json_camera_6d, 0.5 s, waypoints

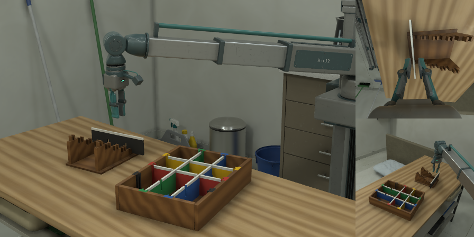R -196 -21 1742, 2 95 30, -56 26 -79, 18. Base. Camera 1470, -2 -95 -30
{"arm": {"position": [-0.196, -0.021, 1.742], "rotation": [0.827, 0.152, -0.541, -0.561, 0.261, -0.785], "gripper": 0.018}, "base": [0.000, 0.000, 0.000]}

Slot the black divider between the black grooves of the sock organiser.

{"arm": {"position": [-0.207, -0.007, 1.763], "rotation": [0.842, 0.145, -0.520, -0.540, 0.265, -0.799], "gripper": 0.018}, "base": [0.000, 0.000, 0.000]}
